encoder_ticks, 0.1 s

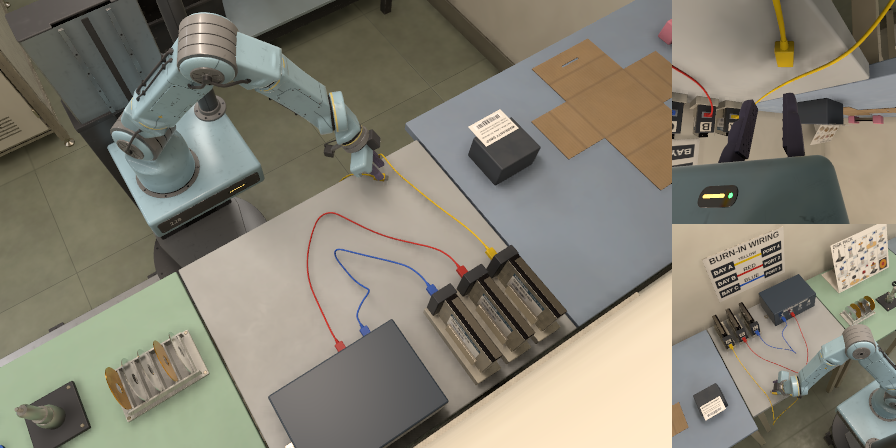R joints -35 34 26 119 79 -26 -74, 396 435 921, 45 39 -80, -79 60 -16, 30. Torso joints 497. Base. Camera 944 3 1981, -40 22 -89, 54 84 -3
1646,2430,2344,3400,2943,1753,1202,30,497,0,0,2048

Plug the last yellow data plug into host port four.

1670,2422,2379,3427,2910,1771,1309,30,497,0,0,2048
